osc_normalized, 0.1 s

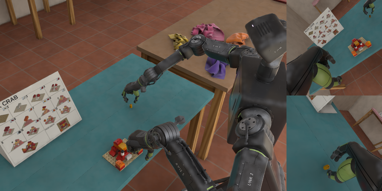R 606 -271 56, 0 0 -100, 100 4 0, 33, tips 15 23 125, 23 71 126, 6 71 126, -10 40 66, -21 39 60. L 400 288 337, 0 -1 -100, -88 47 0, 25, tips 14 -19 124, 15 -75 125, 6 -43 74, -10 -40 66, -21 -39 60. Base. Camera 257 917 1164, 17 -74 -65, -97 -26 4

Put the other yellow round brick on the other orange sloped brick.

[-0.004, -0.001, -0.016, 0.000, 0.000, 0.000, 0.32, 0.000, 0.000, 0.000, 0.000, 0.000, 0.000, 0.000, 0.000, 0.000, 0.000, 0.000, 0.000, 0.000, 0.000, 0.000, 0.000, 0.000, 0.000, 0.000, 0.000, 0.000, 0.48, 0.000, 0.000, 0.000, 0.000, 0.000, 0.000, 0.000, 0.000, 0.000, 0.000, 0.000, 0.000, 0.000, 0.000, 0.000, 0.000, 0.000, 0.000]
